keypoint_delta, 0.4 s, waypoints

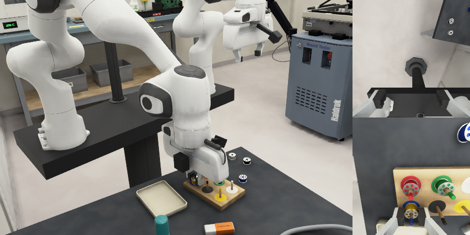R 17 484 684, 0 100 0, 64 0 -77, 20. L 213 261 1006, 0 100 0, -77 0 -64, 80. Camera 516, -3 42 91, 100 6 0

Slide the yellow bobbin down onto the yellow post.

R500487500506499492493499508 L500500500
